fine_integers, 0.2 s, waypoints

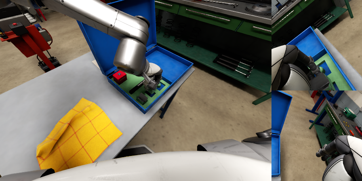R 467 -487 1218, 0 0 -100, 100 0 0, 104, tips 9 -10 133, 25 112 135, 7 113 135, -11 113 131. L 416 -127 890, 0 -1 -100, -60 80 -1, 29, tips 15 -27 134, 26 -72 135, 6 -72 136, -11 -47 60. Base. Head -8 54. Camera 127 -13 1271, 58 -8 -81, -14 -99 0
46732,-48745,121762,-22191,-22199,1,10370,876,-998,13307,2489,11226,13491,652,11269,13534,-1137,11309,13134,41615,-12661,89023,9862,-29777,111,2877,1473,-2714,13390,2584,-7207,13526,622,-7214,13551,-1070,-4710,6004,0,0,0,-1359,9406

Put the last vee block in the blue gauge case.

46741,-48748,121770,-22193,-22198,0,10370,876,-993,13308,2491,11221,13493,655,11266,13535,-1140,11305,13136,41631,-12684,88692,9870,-29774,108,1407,1474,-5516,12490,2342,-5940,13117,575,-5777,13007,-1068,-4644,6016,-5,-24,-2,-1384,9388
